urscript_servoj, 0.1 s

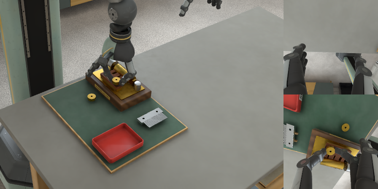R joints 118 -3 -130 102 -45 21 -15, 458 22 79, -3 -1 -100, -88 -47 3, 18, tips 0 -19 144, 23 81 144, 0 16 146, -23 82 144. L joints -11 115 8 128 -72 17 -135, 374 417 177, 0 0 -100, 0 -100 0, 126, tips 0 76 145, 23 -74 147, 0 -74 147, -23 -74 147. Torso joints 685. Base. Camera 1219 -528 830, -57 50 -65, 59 80 8
servoj([2.0600, -0.0445, -2.2702, 1.7854, -0.7827, 0.3677, -0.2698]) # right
rq_move(219) # right
set_thumb([0.000, -0.019, 0.144]) # right
set_index([0.023, 0.081, 0.144]) # right
set_middle([0.000, 0.016, 0.146]) # right
set_ring([-0.023, 0.082, 0.144]) # right
servoj([-0.1875, 2.0079, 0.1439, 2.2397, -1.2486, 0.2950, -2.3503]) # left
rq_move(0) # left
set_thumb([0.000, 0.076, 0.145]) # left
set_index([0.023, -0.074, 0.147]) # left
set_middle([0.000, -0.074, 0.147]) # left
set_ring([-0.023, -0.074, 0.147]) # left
set_torso([0.685])
set_base([0.000, 0.000, 0.0000])

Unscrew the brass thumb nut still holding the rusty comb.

servoj([2.0720, -0.0477, -2.2729, 1.8026, -0.7732, 0.3462, -0.7469]) # right
rq_move(249) # right
set_thumb([0.000, -0.007, 0.140]) # right
set_middle([0.000, -0.002, 0.138]) # right
servoj([-0.1862, 2.0072, 0.1428, 2.2392, -1.2489, 0.2946, -2.3516]) # left
set_base([0.000, 0.000, 0.0005])
